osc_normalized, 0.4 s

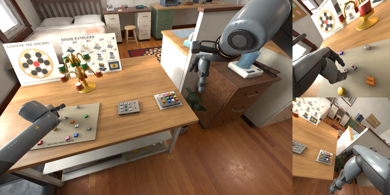R 493 -154 1142, 0 0 -100, 100 0 0, 96, tips 17 -13 122, 29 106 124, 6 107 125, -18 107 121. L 481 535 836, 3 3 -100, -70 -71 -5, 10, tips 16 -28 123, 25 -65 125, 6 -44 75, -13 -40 66. Camera 130 5 1404, 69 5 -72, 7 -100 0

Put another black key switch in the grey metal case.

[0.000, 0.000, 0.000, 0.000, 0.000, 0.000, -1.00, 0.000, 0.000, 0.000, 0.000, 0.000, 0.000, 0.000, 0.000, 0.000, 0.000, 0.000, 0.000, 0.004, 0.002, -0.062, 0.000, 0.000, 0.000, 0.80, 0.000, 0.000, 0.000, 0.000, 0.000, 0.000, 0.000, 0.000, 0.000, 0.000, 0.000, 0.000]
